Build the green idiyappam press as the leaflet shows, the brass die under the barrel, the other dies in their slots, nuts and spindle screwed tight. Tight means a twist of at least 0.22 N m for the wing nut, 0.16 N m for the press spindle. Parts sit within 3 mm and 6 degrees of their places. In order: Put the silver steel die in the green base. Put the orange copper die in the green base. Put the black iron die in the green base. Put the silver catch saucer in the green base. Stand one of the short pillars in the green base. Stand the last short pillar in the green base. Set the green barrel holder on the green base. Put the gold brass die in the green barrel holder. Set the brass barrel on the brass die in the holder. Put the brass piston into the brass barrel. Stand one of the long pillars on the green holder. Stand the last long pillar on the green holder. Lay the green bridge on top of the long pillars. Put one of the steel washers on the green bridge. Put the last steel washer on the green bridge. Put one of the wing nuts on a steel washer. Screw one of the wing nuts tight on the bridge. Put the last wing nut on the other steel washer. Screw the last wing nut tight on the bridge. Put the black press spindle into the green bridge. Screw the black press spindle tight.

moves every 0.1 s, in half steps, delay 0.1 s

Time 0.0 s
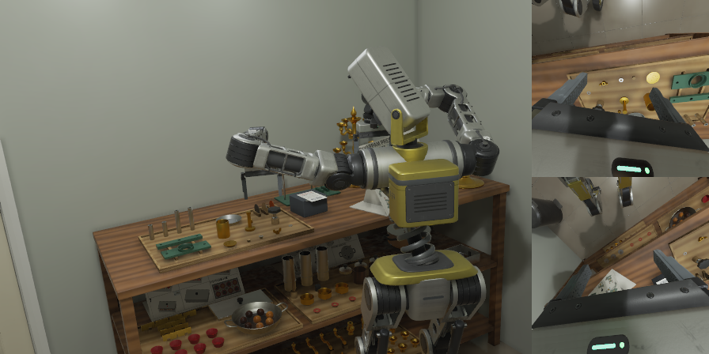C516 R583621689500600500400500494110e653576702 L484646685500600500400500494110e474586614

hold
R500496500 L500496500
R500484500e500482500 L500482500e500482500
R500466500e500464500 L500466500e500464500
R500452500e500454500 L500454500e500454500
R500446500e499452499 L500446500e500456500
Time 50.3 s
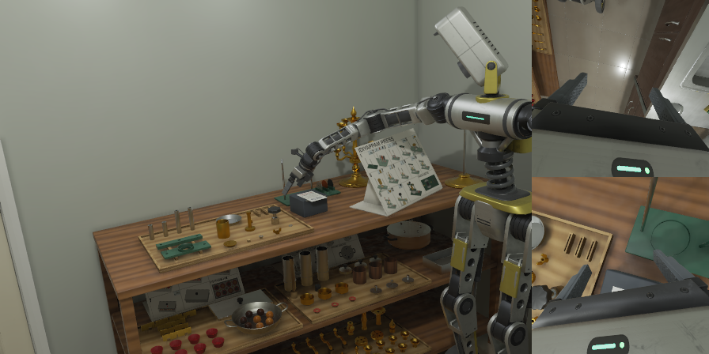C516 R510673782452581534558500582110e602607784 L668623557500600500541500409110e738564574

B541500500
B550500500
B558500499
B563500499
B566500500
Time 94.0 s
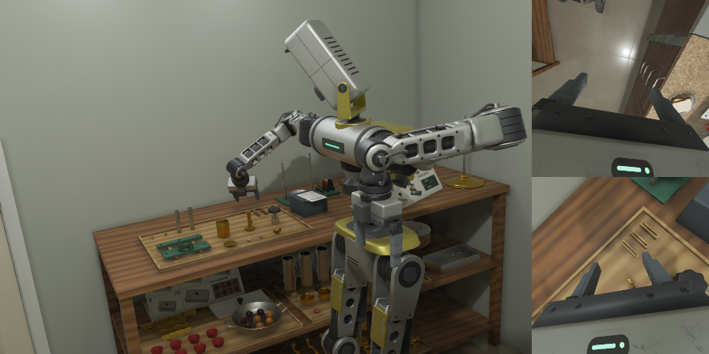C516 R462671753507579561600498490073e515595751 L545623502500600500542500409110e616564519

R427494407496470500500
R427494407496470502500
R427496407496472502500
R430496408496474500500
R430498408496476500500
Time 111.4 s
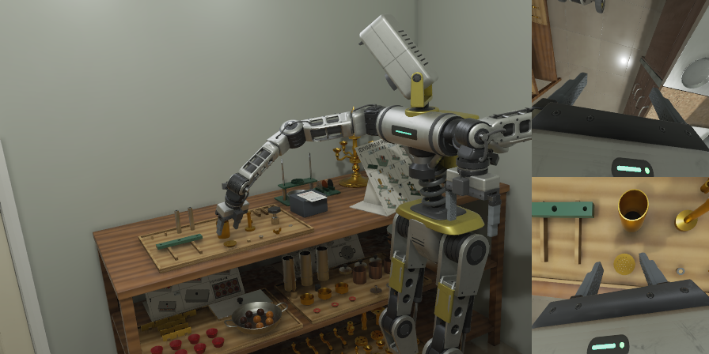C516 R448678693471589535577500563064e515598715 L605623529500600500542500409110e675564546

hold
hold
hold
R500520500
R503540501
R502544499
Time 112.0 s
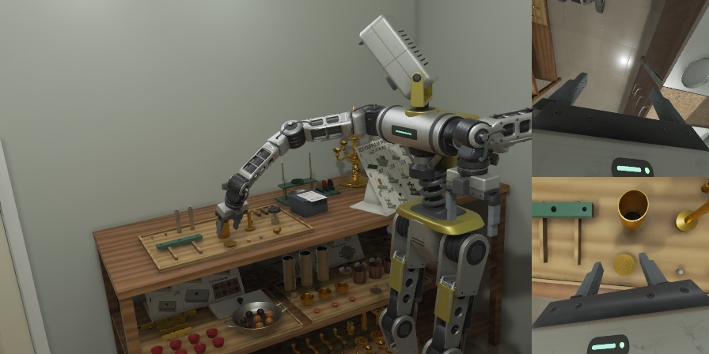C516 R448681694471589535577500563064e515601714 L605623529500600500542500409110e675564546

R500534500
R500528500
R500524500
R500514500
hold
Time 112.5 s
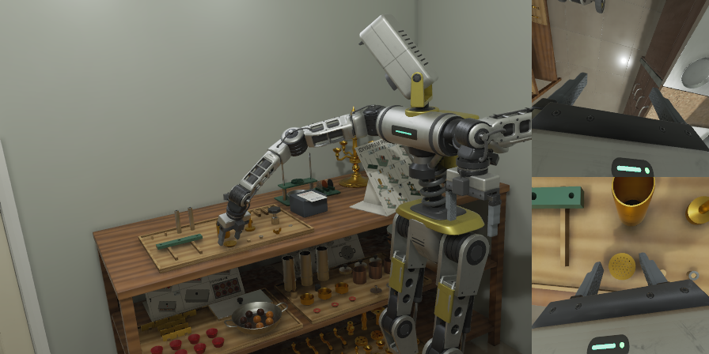C516 R448689694471589535577500563064e516605711 L605623529500600500542500409110e675564546

R500500500
R500500500500500500476
hold
hold
hold
R500496500
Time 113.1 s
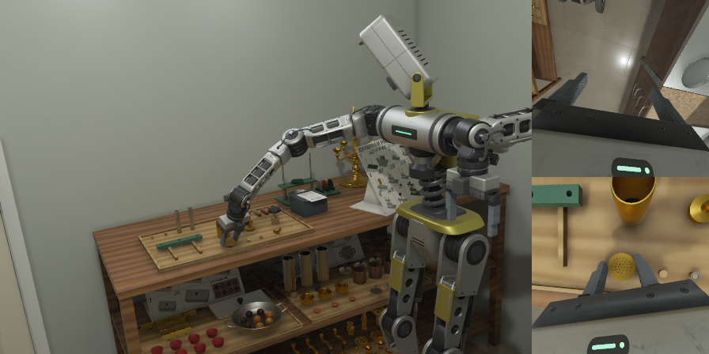C516 R448689694471589535577500563047e516605711 L605623529500600500542500409110e675564546

R500474500
R498452501500500500490
R500446500
R500454500
R500474500
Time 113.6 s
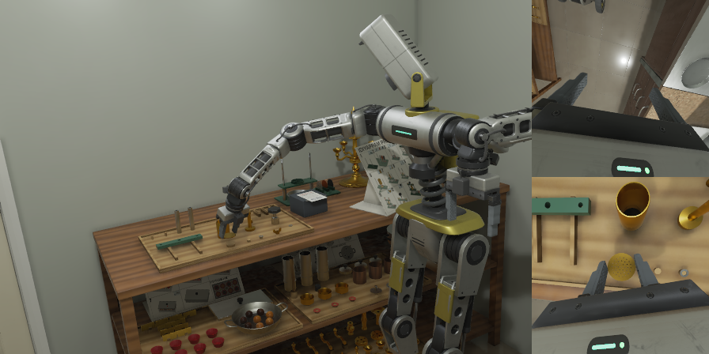C516 R448679694471589535577500564047e515599715 L605623529500600500542500409110e675564546

R500492500
hold
hold
R525492519
R554486540
R576480558e524460597
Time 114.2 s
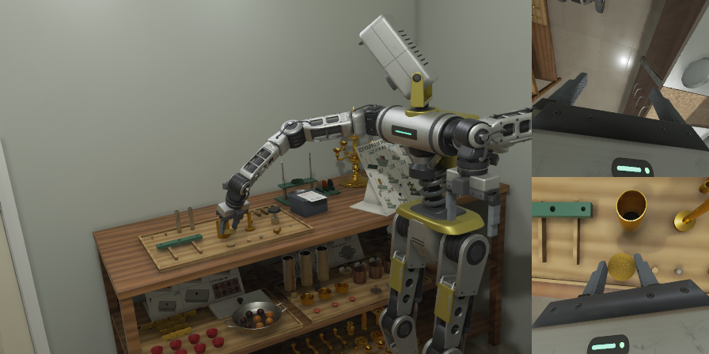C516 R451677696471589535577500564047e516596723 L605623529500600500542500409110e675564546

R586478564
R588476568
R586478573
R581480580
R575482587
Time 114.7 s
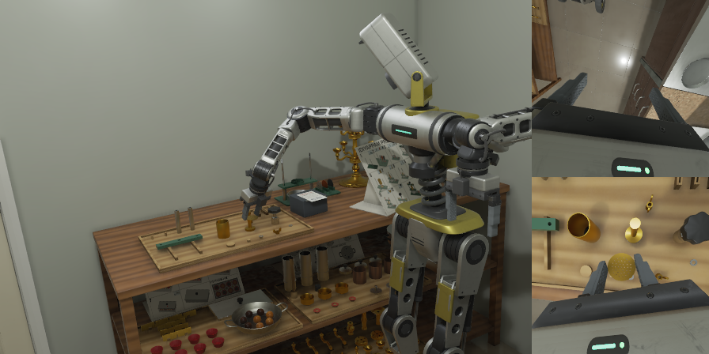C516 R474671714470589535577501564047e529590750 L605623529500600500542500409110e675564546

R568484591
R561484595
R558484598
R557484599
R557486599e616522553
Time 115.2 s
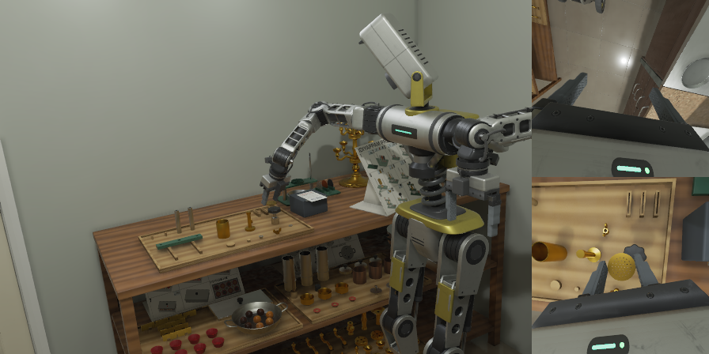C516 R491667739471589535577500564047e555592771 L605623529500600500542500409110e675564546

R557488599e620528543
R552490599
R548492604
R542494606
R539498608e589508502
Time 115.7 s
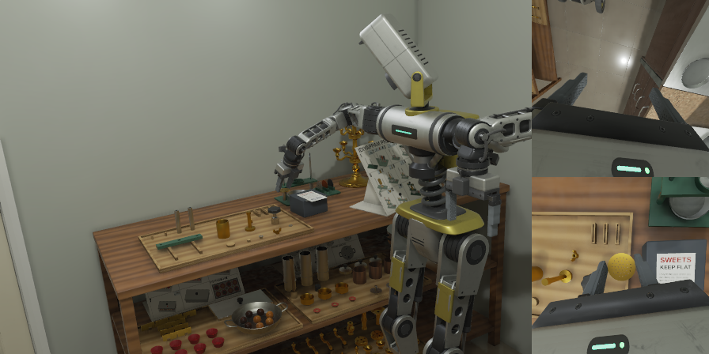C516 R505664766471589535577500564047e585597779 L605623529500600500542500409110e675564546

R534502608
R531504610500498500500
R529504611
R529504611e536502495
R528504609e527506495
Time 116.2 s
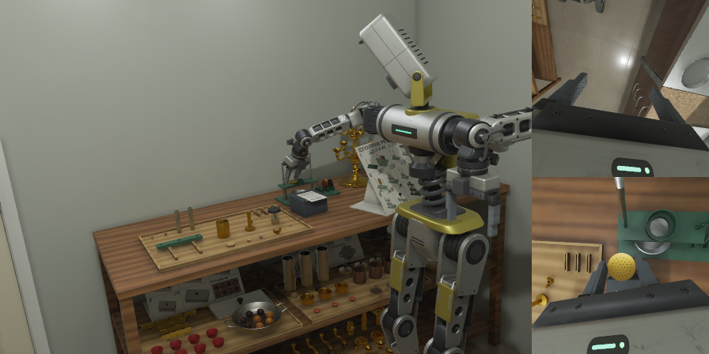C516 R514665795471589534577500564047e600597778 L605623529500600500542500409110e675564546

R527506603
R521514577
R514522545
R505516518
hold
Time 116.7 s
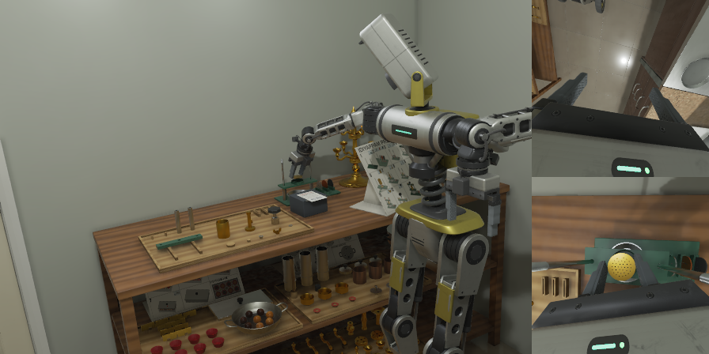C516 R519668815471589535577500564047e602598777 L605623529500600500542500409110e675564546

R500500500
hold
hold
hold
R499500498
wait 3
R500502500
R500506500
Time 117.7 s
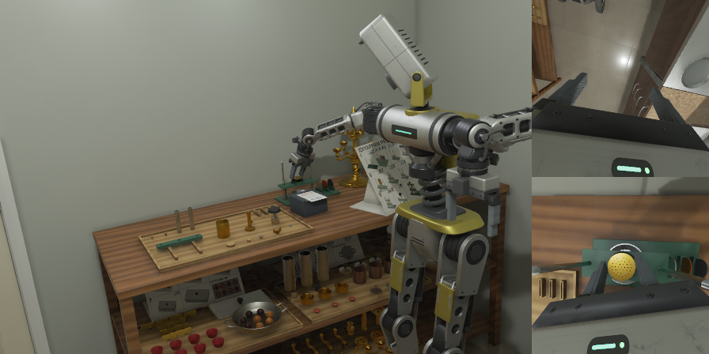C516 R519669815471589535577500564047e601598777 L605623529500600500542500409110e675564546

R500508500
R502510499
R502508499
R500506500
R500506500
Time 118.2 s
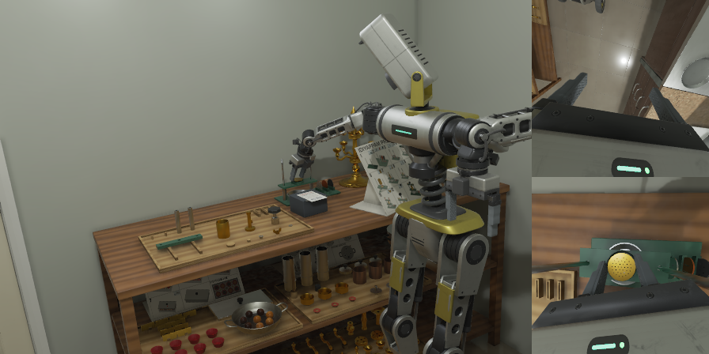C516 R519671815471589535577500564047e601598778 L605623529500600500542500409110e675564546

R500506500
R500504500
hold
hold
R500500500
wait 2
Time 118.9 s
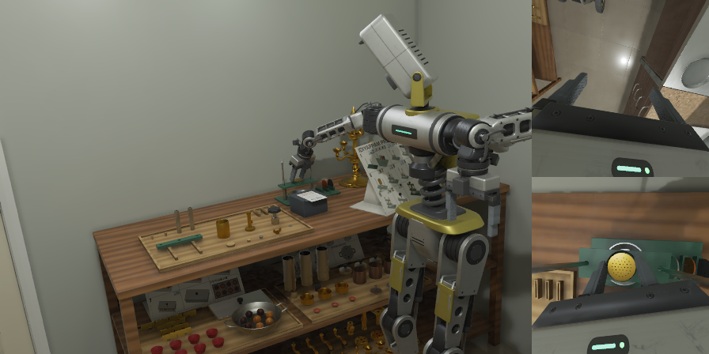C516 R519671815471589535577500564047e601598778 L605623529500600500542500409110e675564546

hold
R500500500500500500510
hold
hold
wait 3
R504492498
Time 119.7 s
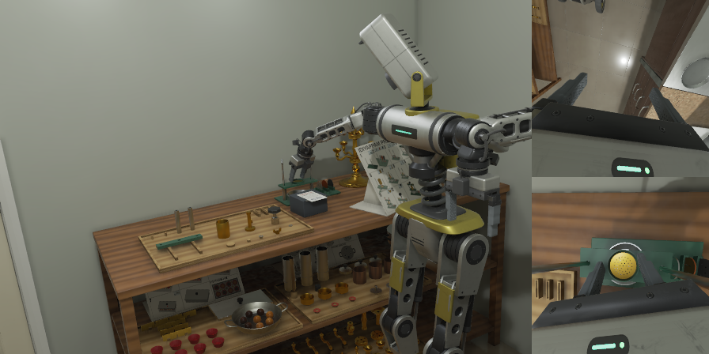C516 R519671815471589535577500564057e601598778 L605623529500600500542500409110e675564546

R510468484
R502456463500496500500
R472468440503490501500
R441490422501484502510e471500505
R425500413501480502500e452508506
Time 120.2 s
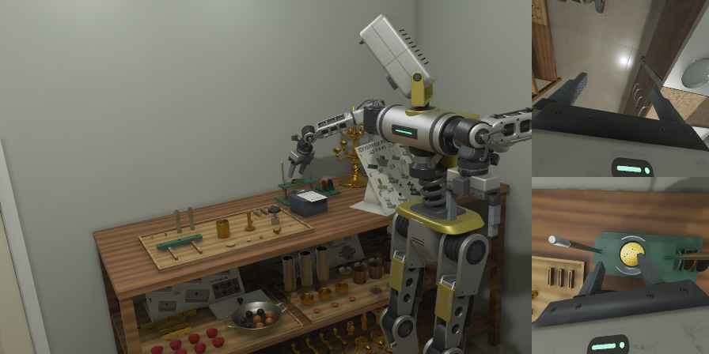C516 R514664803468588533572500569057e601595778 L605623529500600500542500409110e675564546

R425504413501480502500e443504506
R425504413502480504500e437500505
R426504412502480504500e434500502
R424502411500478504500e428498498
R425504413501478502500e423500494
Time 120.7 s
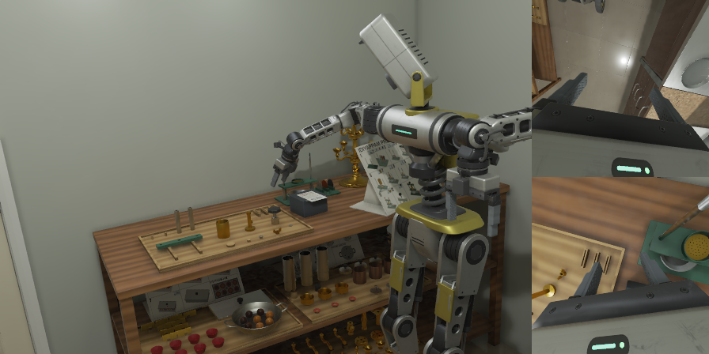C516 R494665780459587528558501582067e584596779 L605623529500600500542500409110e675564546

R425504413502480504500
R425502413502480504500
R426504412501480502500
R426504412499480503500
R426504412500480504500
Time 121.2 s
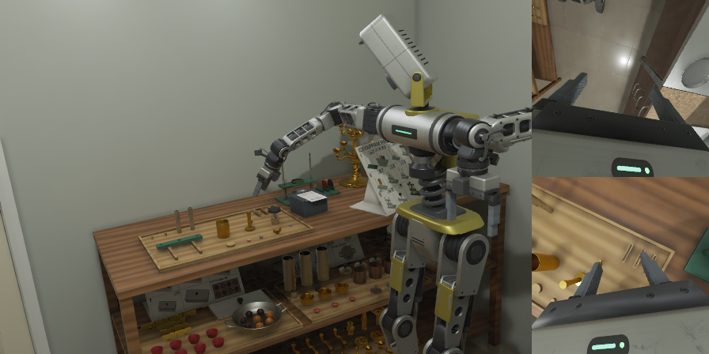C516 R474666756453586520542501591067e561593774 L605623529500600500542500409110e675564546

R426504412502478504500
R426504412502478504500
R426502412502480504500e419488447
R426502412502480504500e423488440
R426502412500480504500e429492435
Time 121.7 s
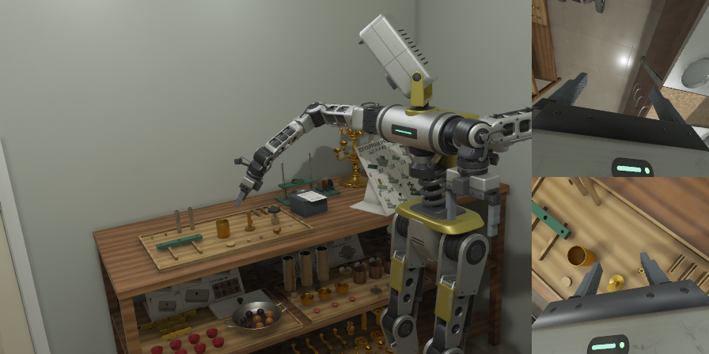C516 R454667733447584512523500597067e539590760 L605623529500600500542500409110e675564546

R429504413501480502500e434498430
R436506422501482502500e443502432
R454516445501486502500e462506447
R477520471499492503500
R493514490
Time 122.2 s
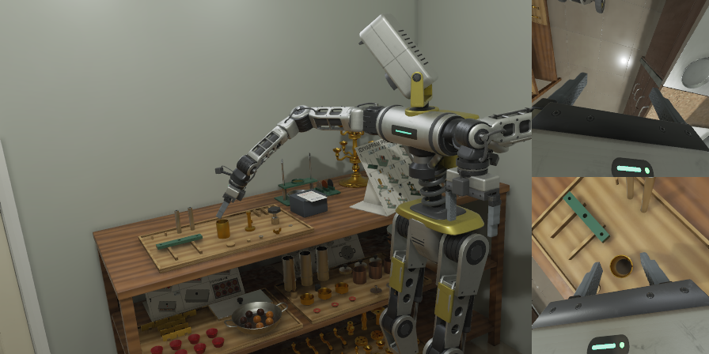C516 R440671716445583505510500600067e526591745 L605623529500600500542500409110e675564546

hold
hold
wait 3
R499500503
hold
R501500502
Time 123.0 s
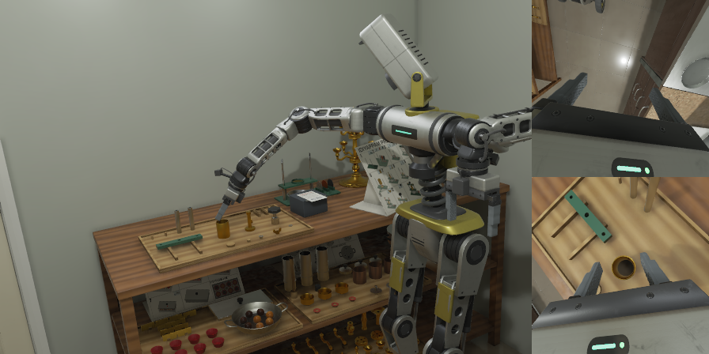C516 R440671716444583505509501600067e526591745 L605623529500600500542500409110e675564546

hold
hold
R502520499
R502538499
R502542499
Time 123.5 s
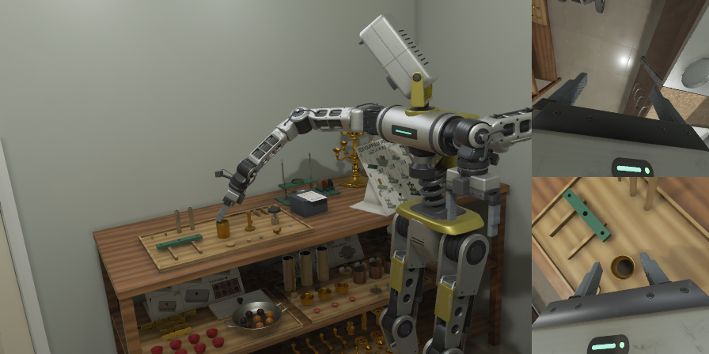C516 R440675716444583505509501600067e525593744 L605623529500600500542500409110e675564546

R500534500
R500530500
R502524499
R500514500
hold
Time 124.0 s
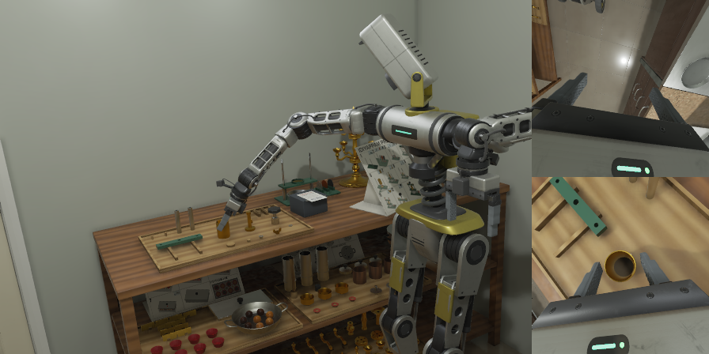C516 R440682716444583505510501600067e524596741 L605623529500600500542500409110e675564546

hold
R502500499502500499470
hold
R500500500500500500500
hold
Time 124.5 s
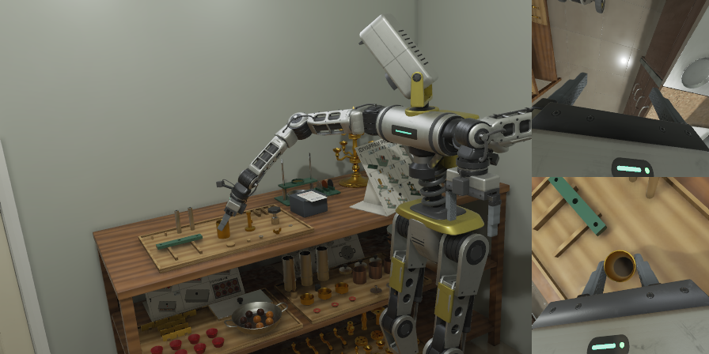C516 R440682716444583505510500600049e524596741 L605623529500600500542500409110e675564546

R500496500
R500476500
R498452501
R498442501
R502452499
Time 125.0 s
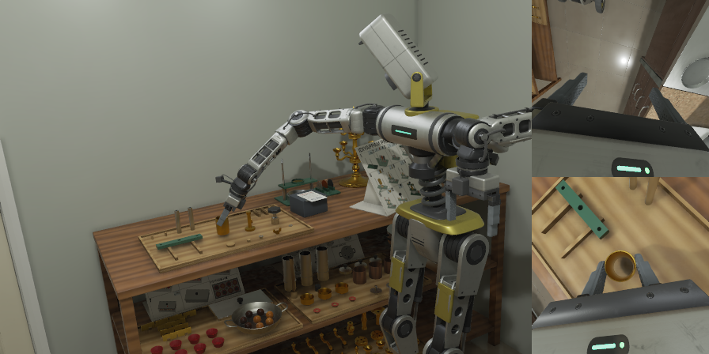C516 R440674716444583505510500600050e525593744 L605623529500600500542500409110e675564546

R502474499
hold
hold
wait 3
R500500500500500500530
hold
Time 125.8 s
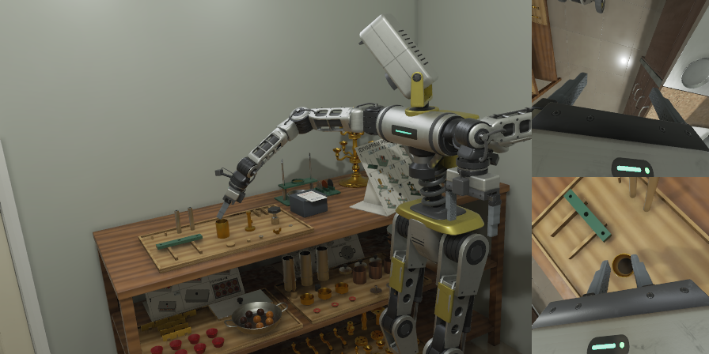C516 R440671716444583505510500600037e526592745 L605623529500600500542500409110e675564546

hold
hold
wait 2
R499520503
R497540504
R497544504
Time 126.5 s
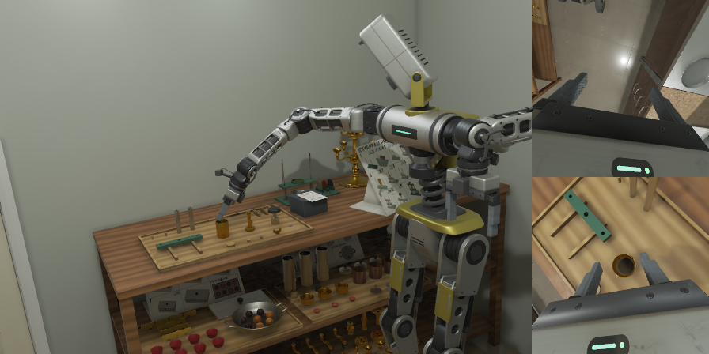C516 R440674716444583505510500600067e525594744 L605623529500600500542500409110e675564546

R498536501
R500528500
R500524500
R500514500
R501506502
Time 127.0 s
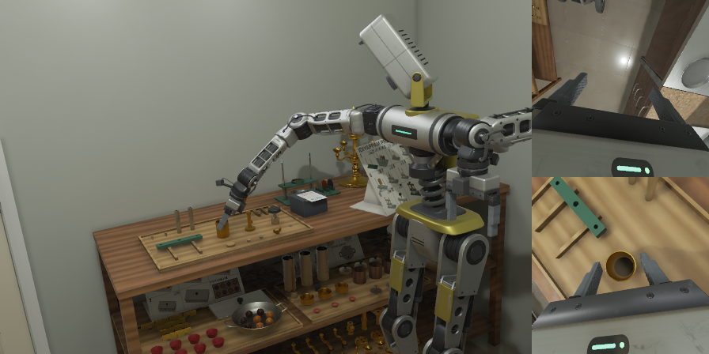C516 R440682716444583505510500600067e524597741 L605623529500600500542500409110e675564546

hold
R500500500500500500470
hold
hold
hold
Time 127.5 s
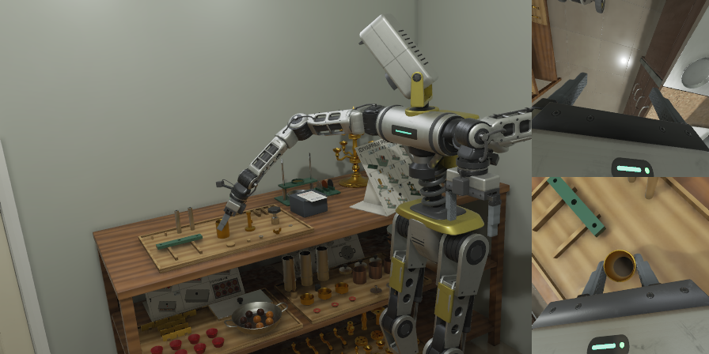C516 R440682717444583505510500600049e524597741 L605623529500600500542500409110e675564546

R500496500
R500474500
R498450501
R500442500
R500452500
R500472500
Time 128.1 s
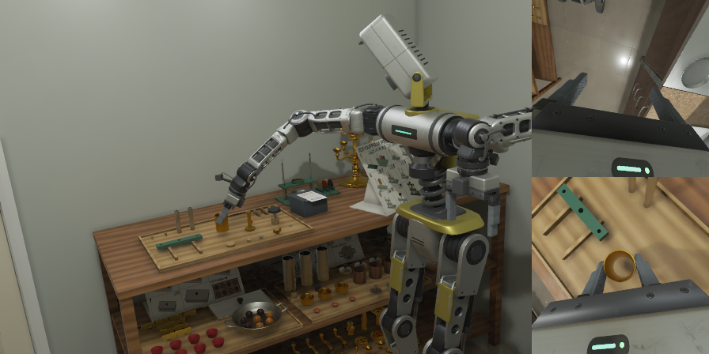C516 R440673717444583505510500600049e526593745 L605623529500600500542500409110e675564546

hold
hold
hold
R523480511501510502500
R550458524500520500500e529476544
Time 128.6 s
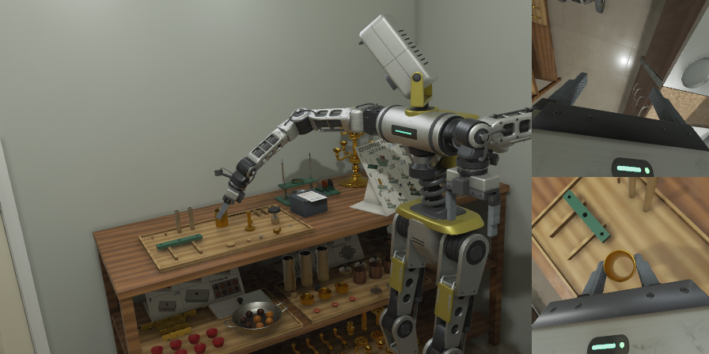C516 R441670717444583507512500599049e527592747 L605623529500600500542500409110e675564546

R571442534500528500500
R582438537500532500500
R586438542500536500500
R586438546500536500500
R587448557500536500500
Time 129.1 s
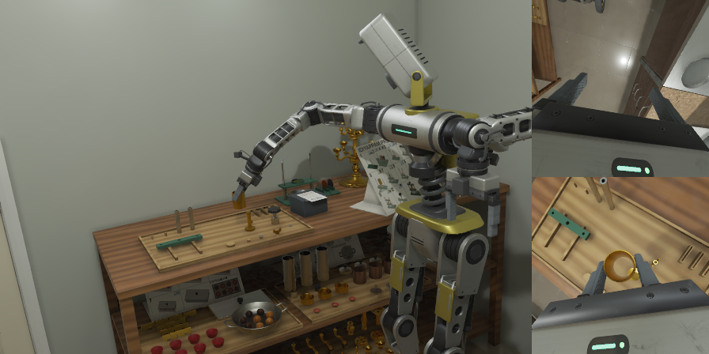C516 R462654727448583522540500592049e542588762 L605623529500600500542500409110e675564546

R587458566500536500500
R585472576501536497500
R582482582501536497500e575524538
R578492588500536500500e582534535
R577498591500534500500
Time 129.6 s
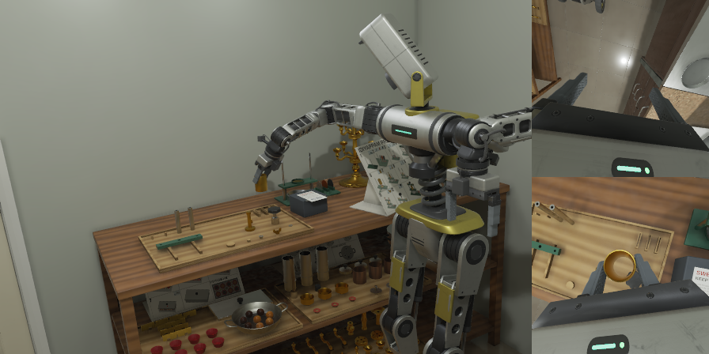C516 R484647748458583537567500574049e562594774 L605623529500600500542500409110e675564546

R575500590500534500500
R575500592502534499500
R575500590502534499500e582524512
R575498590500534500500e579526505
R574500588499532498500e577522502
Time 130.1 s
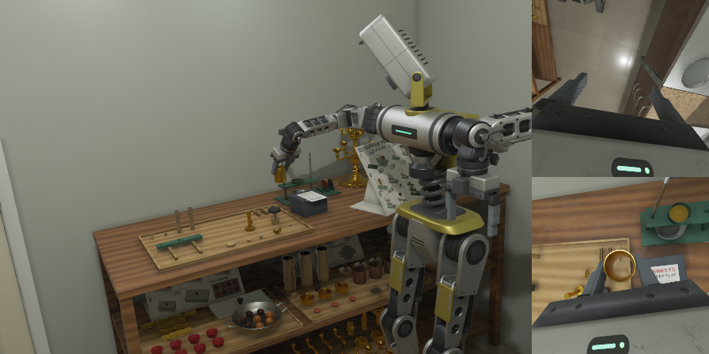C516 R504647772471583548587501550049e584601778 L605623529500600500542500409110e675564546

R576500589501532497500e573512499
R576498589502532499500e569510494
R572500589501532502500e565508492
R557510595500530500500e547510492
R536522598502524499500
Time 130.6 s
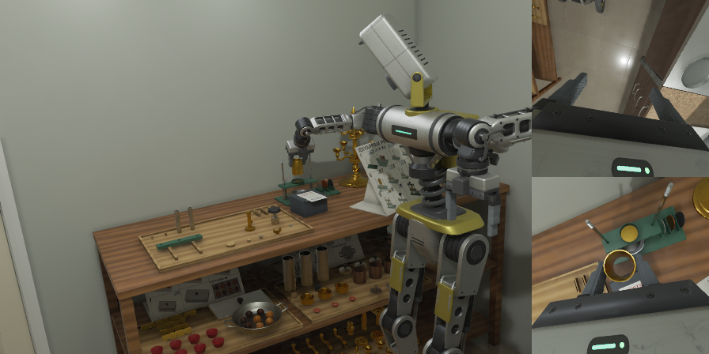C516 R523648796487583554597500523049e601604777 L605623529500600500542500409110e675564546

R503536595502514499500
R481546586
R476546559e472508503
R482538531
R490522512
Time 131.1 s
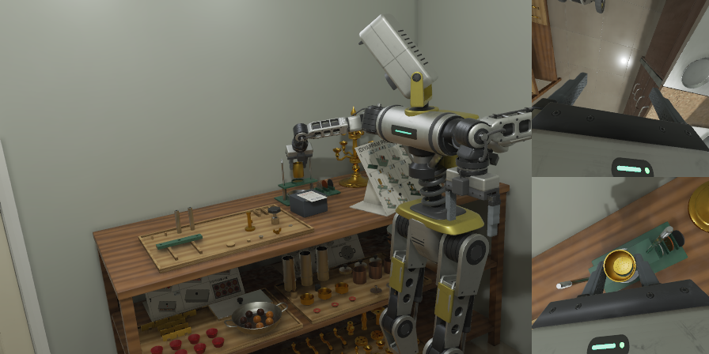C516 R521659815491583555599500516049e597605777 L605623529500600500542500409110e675564546

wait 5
R499498498
hold
hold
hold
R500504500
R500508500
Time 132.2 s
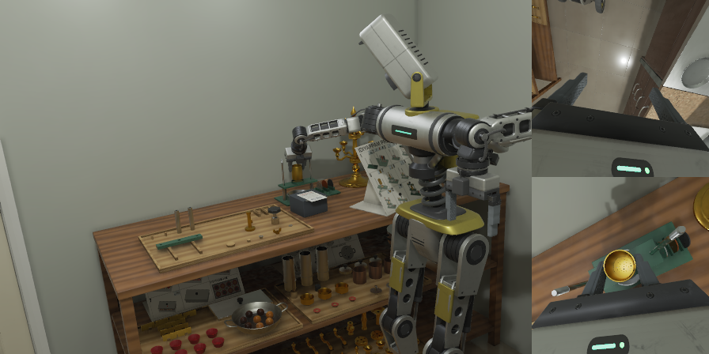C516 R520660815491583555599500517049e596605777 L605623529500600500542500409110e675564546

R500508500
R500506500
R500506500
R499506498
R499506498
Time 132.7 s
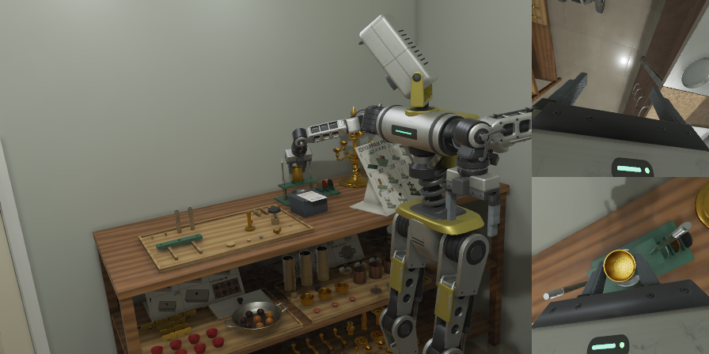C516 R520663816491583555599500517049e596605777 L605623529500600500542500409110e675564546

R502506499
R502504499498500501500
hold
hold
R500500500500500500513
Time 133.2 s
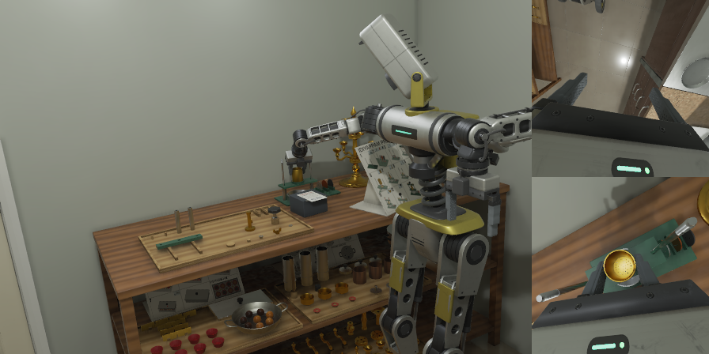C516 R520664816490583555599500517049e596605777 L605623529500600500542500409110e675564546

hold
hold
hold
R501496497
R503476483
R505452466
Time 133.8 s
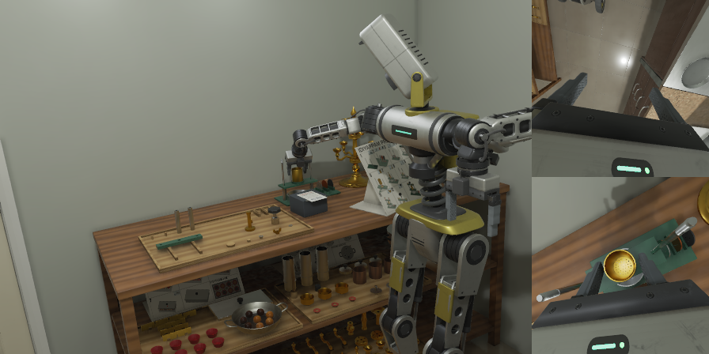C516 R521663815490583555599500517062e597605777 L605623529500600500542500409110e675564546

R504434451500498500500e515494499
R498432438500494500474e509494500
R476458429499482498500e487496502
R452490423498470496500e473496505
R441508422498464496500e467494505
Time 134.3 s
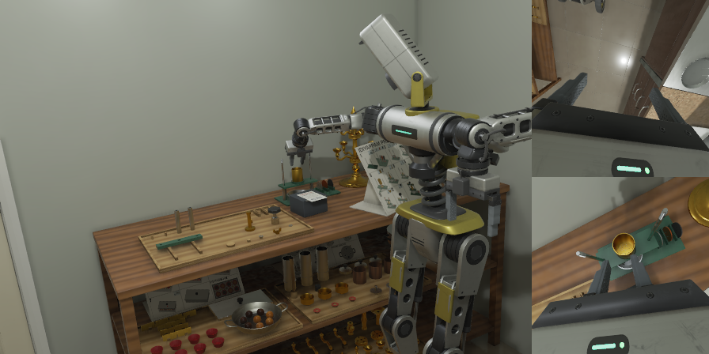C516 R518650800486583554597500526036e596603777 L605623529500600500542500409110e675564546

R441512422496462497500e462492504
R443514421496462497500e459492503
R443512421496462497500e453494501
R443512421496462497500
R443512421496462497500
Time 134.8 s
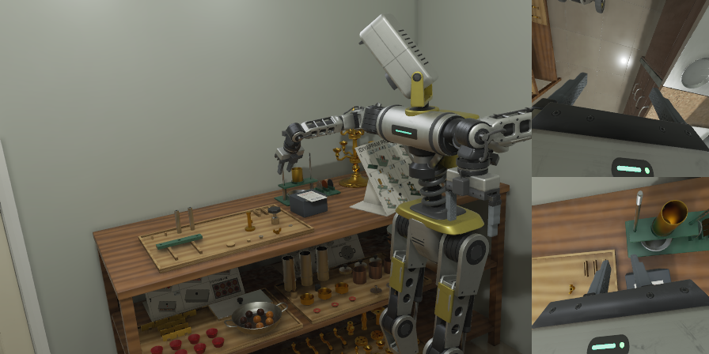C516 R502653779471585544582498557036e585601778 L605623529500600500542500409110e675564546

R443514421496464497500
R443512421496464497500
R443512421496462497500
R445512422498462496500
R445512422497464499500
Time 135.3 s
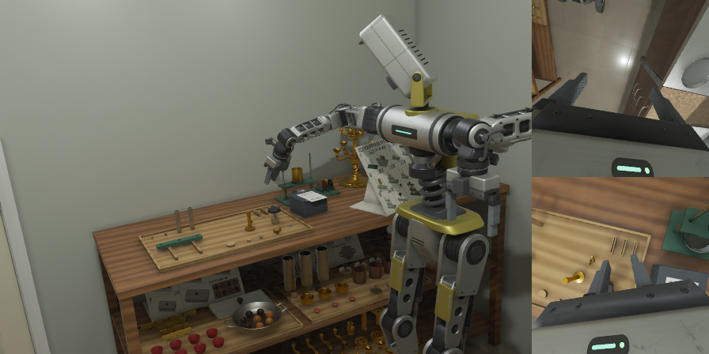C516 R487656758461587530557498582036e568596776 L605623529500600500542500409110e675564546

R444512421497462499500
R444512421496462497500
R444512421496464497500
R447512421496464497500
R450512427496464497500
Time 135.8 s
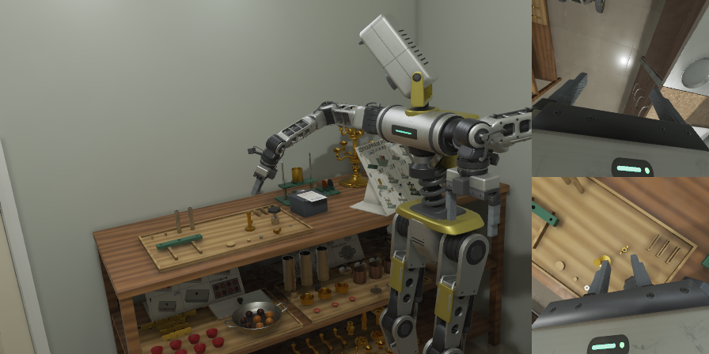C516 R472660737455589513527499596036e551591769 L605623529500600500542500409110e675564546

R462518447497474499500
R480524470500486500500
R494518487500494500500
hold
R500500500
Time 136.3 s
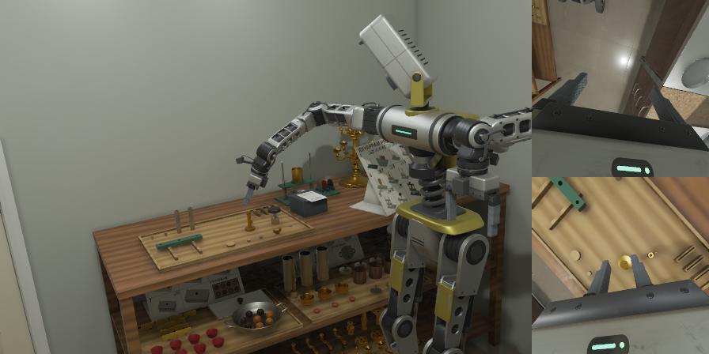C516 R465664727455589505510500599036e544590764 L605623529500600500542500409110e675564546

hold
R498502501
R499520503
R500538504
R500540504
R499534503
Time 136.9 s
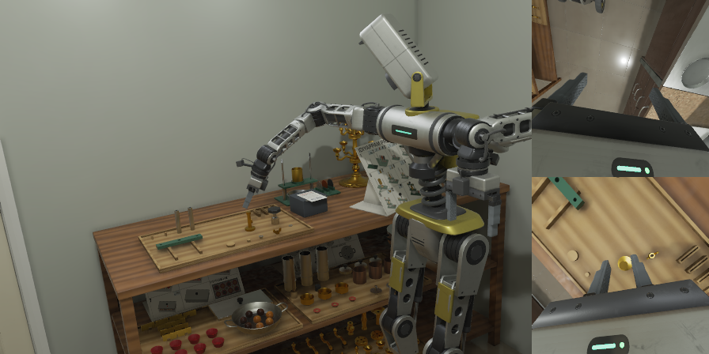C516 R465669727455589505510500599036e543591763 L605623529500600500542500409110e675564546

R500528500
R500524500
R500514500
hold
hold
